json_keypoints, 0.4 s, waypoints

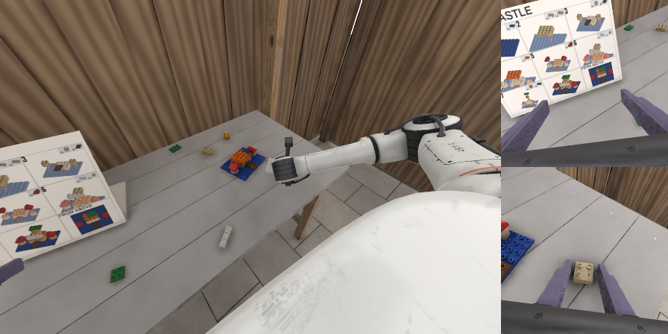R 476 -450 22, 42 -56 -71, -80 -60 0, 45. L 486 324 190, 72 -26 -64, -34 -94 0, 128. Base. Camera 137 -45 559, 58 -39 -72, -55 -83 0
{"right": {"points": [424.7, -382.8, 107.5, 501.8, -430.8, 22.5, 449.5, -470.0, 22.3]}, "left": {"points": [399.9, 355.9, 266.8, 460.9, 254.8, 189.8, 511.9, 393.7, 190.0]}, "base": [0.0, 0.0, 0.000]}

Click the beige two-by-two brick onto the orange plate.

{"right": {"points": [424.7, -382.8, 106.6, 491.9, -438.1, 21.5, 459.4, -462.5, 21.4]}, "left": {"points": [399.7, 355.8, 266.9, 460.7, 254.7, 190.0, 511.7, 393.6, 190.1]}}
